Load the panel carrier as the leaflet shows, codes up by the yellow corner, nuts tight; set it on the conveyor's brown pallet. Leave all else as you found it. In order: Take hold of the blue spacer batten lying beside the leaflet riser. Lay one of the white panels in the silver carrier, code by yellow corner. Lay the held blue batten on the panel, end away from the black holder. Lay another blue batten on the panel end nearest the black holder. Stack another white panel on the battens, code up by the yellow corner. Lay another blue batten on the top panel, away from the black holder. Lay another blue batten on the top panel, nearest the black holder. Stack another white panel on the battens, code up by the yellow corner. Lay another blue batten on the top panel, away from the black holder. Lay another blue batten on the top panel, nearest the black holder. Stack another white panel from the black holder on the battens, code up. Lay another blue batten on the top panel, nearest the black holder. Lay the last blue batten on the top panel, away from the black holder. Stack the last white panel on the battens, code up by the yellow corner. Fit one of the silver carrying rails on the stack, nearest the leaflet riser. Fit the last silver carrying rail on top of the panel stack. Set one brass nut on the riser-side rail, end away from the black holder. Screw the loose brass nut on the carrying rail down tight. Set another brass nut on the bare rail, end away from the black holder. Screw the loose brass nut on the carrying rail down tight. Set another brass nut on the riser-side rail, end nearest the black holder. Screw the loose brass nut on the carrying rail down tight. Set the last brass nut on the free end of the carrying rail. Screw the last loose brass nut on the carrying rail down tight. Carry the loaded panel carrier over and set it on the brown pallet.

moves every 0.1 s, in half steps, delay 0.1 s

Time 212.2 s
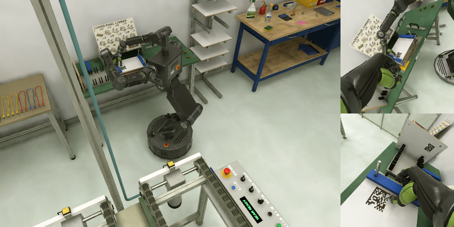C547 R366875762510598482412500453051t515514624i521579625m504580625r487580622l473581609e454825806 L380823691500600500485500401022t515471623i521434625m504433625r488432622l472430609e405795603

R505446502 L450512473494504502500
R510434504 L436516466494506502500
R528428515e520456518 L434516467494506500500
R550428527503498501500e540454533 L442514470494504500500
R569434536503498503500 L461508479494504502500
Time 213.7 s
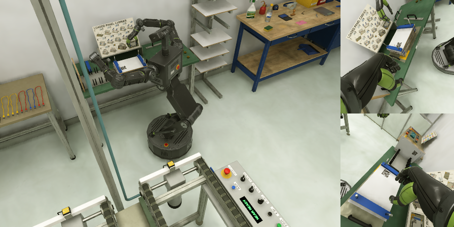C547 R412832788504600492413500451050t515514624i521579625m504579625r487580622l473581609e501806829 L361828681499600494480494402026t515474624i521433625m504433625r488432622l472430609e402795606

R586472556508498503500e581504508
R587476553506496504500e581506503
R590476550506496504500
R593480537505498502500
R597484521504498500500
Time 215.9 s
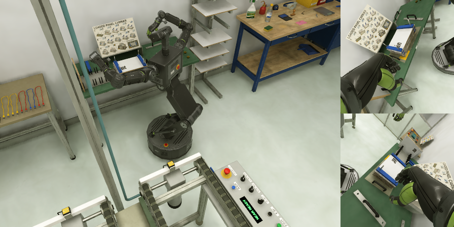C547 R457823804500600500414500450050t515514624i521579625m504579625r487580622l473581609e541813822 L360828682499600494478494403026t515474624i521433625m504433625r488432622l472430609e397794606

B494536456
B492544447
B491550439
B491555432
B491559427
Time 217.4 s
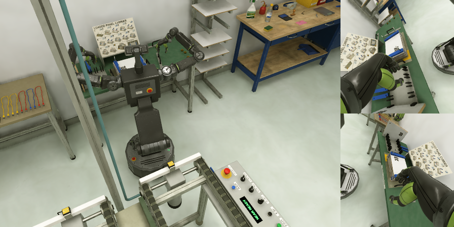C547 R477822738500600501402500519050t515514624i521579625m504579625r487580622l473581609e553813697 L324828710496600496419494441026t515474624i521433625m504433625r488432622l472430609e303794629

B497516480
B498506491
hold
hold
hold
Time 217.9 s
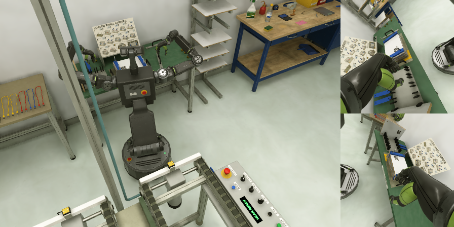C547 R477823734500600500403500524050t515514624i521579625m504579625r487580622l473581609e552813691 L323828713495600497417494445026t515474624i521433625m504433625r488432622l472430609e299794632

hold
hold
hold
hold
hold
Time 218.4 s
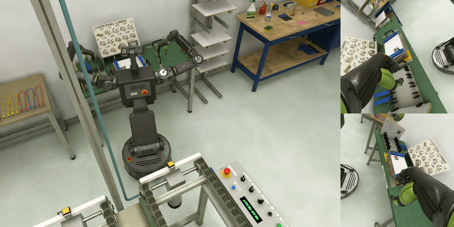C547 R477823734500600500403500523050t515514624i521579625m504579625r487580622l473581609e552813691 L323828713495600497417494445026t515474624i521433625m504433625r488432622l472430609e299794632

L468508507501504502500
L432518513499506503500
L411522521498506505500
L406522530497508508500
L405522533497508508500
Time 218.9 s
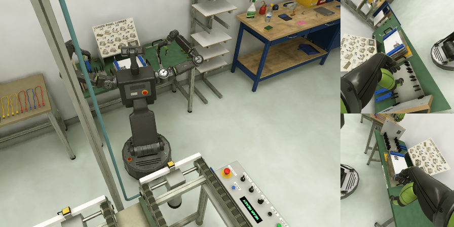C547 R477823734500600500403500523050t515514624i521579625m504579625r487580622l473581609e552813691 L308832716493600496415492449026t515474624i521433625m504433625r488432622l472430609e300793639

L407520532497508508500
L407522532497506508500
L413524530499506507500
L434530523499506507500
L456532514
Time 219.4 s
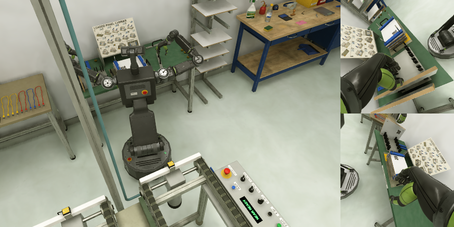C547 R477823734500600500403500523050t515514624i521579625m504579625r487580622l473581609e552813691 L283839725487599494412485455026t515474624i521433625m504433625r488432622l472430609e303794659

L480518504
L495504498
hold
hold
L494518511500500500500i500499500m500499500r500499500l500499500
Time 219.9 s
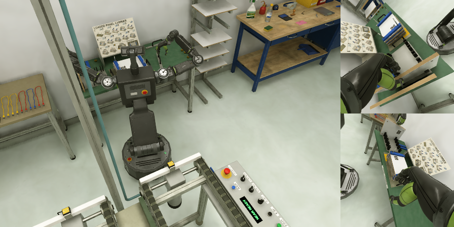C547 R477823733500600500403500523050t515514624i521579625m504579625r487580622l473581609e552813691 L279843726485599493412484455026t515474624i521433625m504433625r488432622l472430609e304795661

L487536521
L487538516
L492530508500500500500
L498528501
L501526497
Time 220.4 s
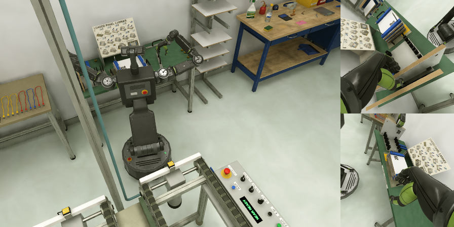C547 R477823734500600500403500523050t515514624i521579625m504579625r487580622l473581609e552813691 L276852730486599493412484455027t515474624i521432625m504432625r488431622l472429609e304800667

L503526497
L502524499
L502516499
hold
hold
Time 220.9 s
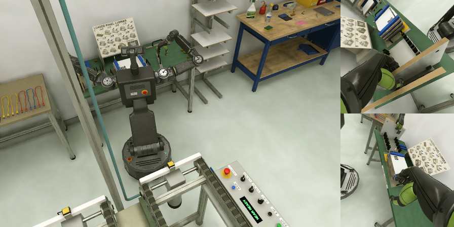C547 R477823734500600500403500523050t515514624i521579625m504579625r487580622l473581609e552813691 L276858730486599493412484456027t515474624i521432625m504432625r488431622l472429609e303802667

hold
Lt500496500i500504500m500505500r500506500l500505500
hold
Li500504500m500505500r500506499l500505500
Lt500497500i500504500m500505500r500506499l500505500
Lt500497500i500504500m500505500r500506500l500505500
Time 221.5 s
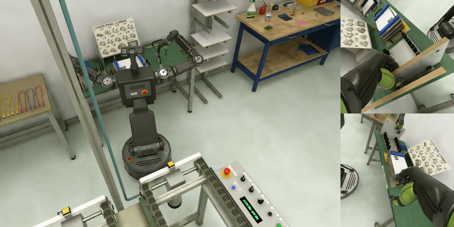C547 R477823734500600500403500523050t515514624i521579625m504579625r487580622l473581609e552813691 L276858730486599493412484455019t515470624i521436625m504437625r488437622l472435609e303802667

Li500504500m500505500l501505500
Lt500497500i500505500m500505500r500505500l501506500
Lt500497500i500505500m500505500r500506500l500505500
Lt500501500i500505500m500501500r500501500l500505500
Li500505500l500505500
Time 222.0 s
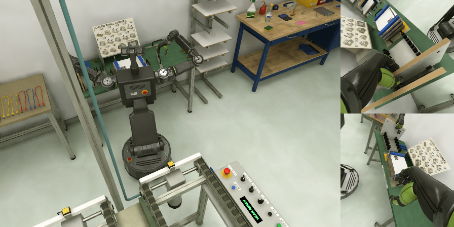C547 R477823734500600500403500523050t515514624i521579625m504579625r487580622l473581609e552813691 L276858730486599493412484456010t515468624i521443625m504443626r487444622l472443609e303802667

Lt500491498i500504499m500503499r500503499
Lt502473491i499512495m501509497r500504498
Lt505460480i499519490m501512494r501506498
Lt506457476i498522488m501513493r501507497l501503499
Lt506457475i500523488m500514492
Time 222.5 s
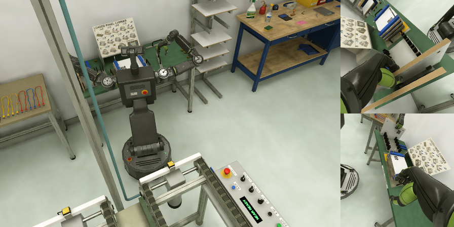C547 R477823734500600500403500523050t515514624i521579625m504579625r487580622l473581609e552813691 L276858730486599493412484456006t515466624i517445625m504444626r487445622l472447609e303802667

Lt506457476i502523489m500514493
hold
Li498522489l500502499
hold
L498482496500498500500
L498456496
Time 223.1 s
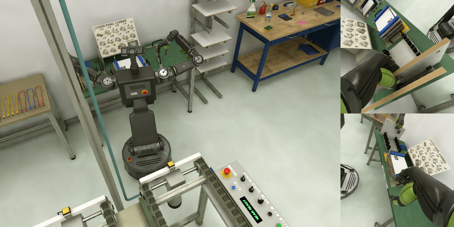C547 R477823734500600500403500523050t515514624i521579625m504579625r487580622l473581609e552813691 L276857730486599493412484456006t515466624i521445625m502445625r487445622l472448609e304802667

L502430499
L504420498
L506414498
L507412497500498500500
L519418499507492491500
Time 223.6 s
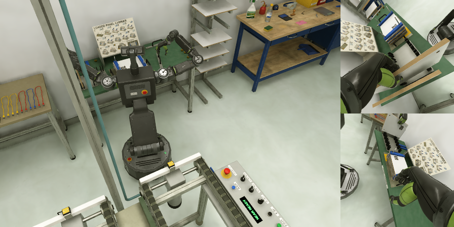C547 R477823734500600500403500523050t515514624i521579625m504579625r487580622l473581609e552813691 L276838730487599493412485455005t517465624i521443626m502446625r487447621l473449608e308797671

L538436502518482475500i499526487m503514493
L551458498527474465500t502460477i499527486
L559478497533472460500
L566492497538470461500
L569496500540470462500t500461478i499529485m502514492r500502499
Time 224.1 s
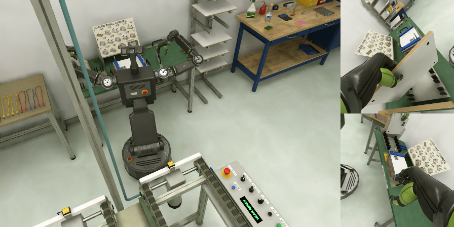C547 R477823733500600500403500523050t515514624i521579625m504579625r487580622l473581609e552813691 L290829731515597518425523438004t519463623i520442626m503446626r488449620l473450608e298799647

L572496501543470463500
L572496501546470466500
L572496501549470471500t499461478m504514492
L574496500550470475500
L574498500553470476500t498461478m504515491
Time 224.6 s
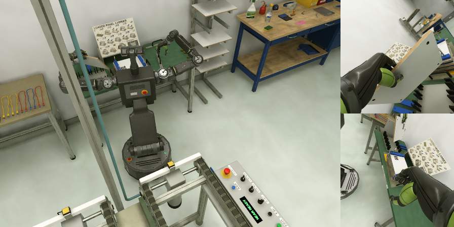C547 R477823734500600500403500523050t515514624i521579625m504579625r487580622l473581609e552813691 L309829734528574561455566440004t519463623i521442626m501446626r487448621l473450608e295827621

L573498498554472480500e529616449
L573500498554470484500e539628469
L576500501556470488500t496461478m497513493r501503499l501501500e551642492
L585504506554472491500
L594508513552470496500t495461478l502502499
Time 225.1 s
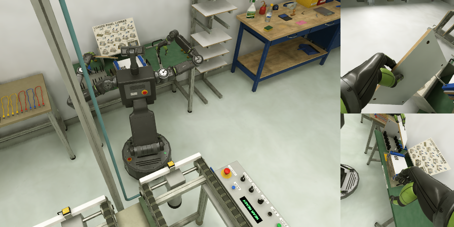C547 R477823734500600500403500523050t515514624i521579625m504579625r487580622l473581609e552813691 L328829736513532594478593471004t519463623i521442626m505445626r487448621l472449609e306860615

L602510521545468499500t496462478m500515491l503503499
L606512526539470501500e607632575
L605514528534474503500e639634579
L603512529530476505500t495462478m504515491l504502499e634602574
L599512531529474507500e609564565
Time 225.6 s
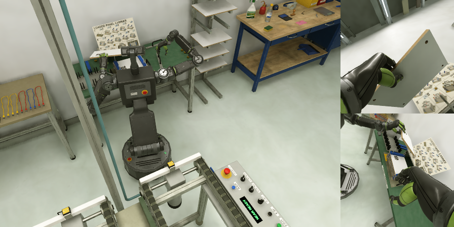C547 R477823734500600500403500523050t515514624i521579625m504579625r487580622l473581609e552813691 L355832744486498599480598499004t518463623i521442626m503446625r488448621l473449609e334892633

L601514530530474509500e586538566
L603514529530476509500t494462479m498513493l502502499e563520569
L603518529525480509500e556510568
L601520530518484508500e551502566
L598524527511492506500m502514492l503502499e548498558
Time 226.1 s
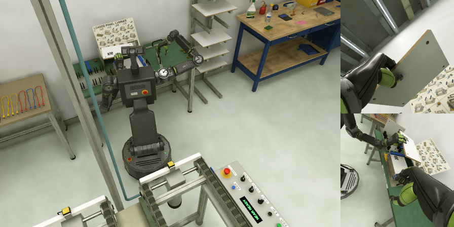C547 R477823734500600500403500523050t515514624i521579625m504579625r487580622l473581609e552813691 L382837753466476591472595515004t517464623i521443626m503446626r488447621l473448609e355898651

L595528526506496504500e550500549
L591532525
L576534523t493461478m495512493l503503498
L551538514
L526534506
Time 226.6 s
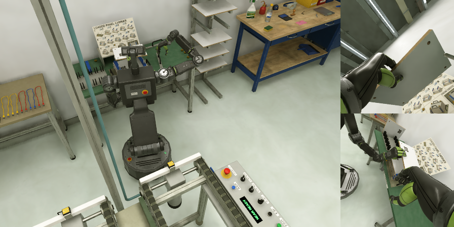C547 R478823734500600500403500523050t515514624i521579625m504579625r487580622l473581609e552813691 L405847759464474590470594516005t517464623i521443626m504445626r487447622l473447609e368898660

L509518501t495462479m501514492l503502498
hold
hold
L499494498503502501500m499513493l502501499
L499494498504502500500
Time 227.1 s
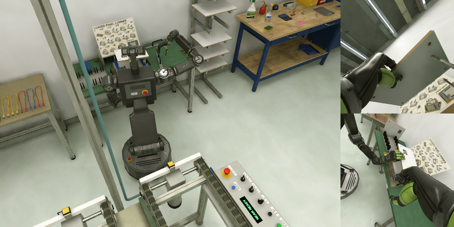C547 R477823734500600500403500523050t515514624i521579625m504579625r487580622l473581609e552813691 L406849760465474590470594516005t517464623i521443626m507445626r487447622l474445608e369898660

L497496497504500500500
hold
B501502500
B502509499
B504516498
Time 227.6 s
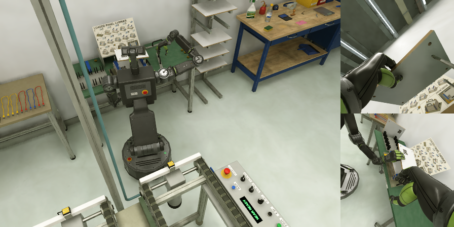C547 R477823734500600500403499524050t515514624i521579625m504579625r487580622l473581609e550813691 L405849760465473590470594517005t516464623i521443626m506445626r487446622l474444608e367898661

L492496497 B504516498
hold
hold
hold
hold
